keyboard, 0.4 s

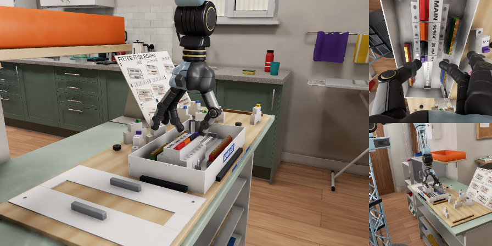R 22 243 780, -2 100 1, -91 -2 42, 42, tips 0 -34 175, 30 95 176, 0 32 178, -30 96 176. Camera 352, 1 29 96, 100 -2 0

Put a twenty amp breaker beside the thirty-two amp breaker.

> a6 r14 w87 i1 e2 j1 z26 thumb 0 -12 1 index 0 21 -12 middle 0 12 0 ring 0 24 -15
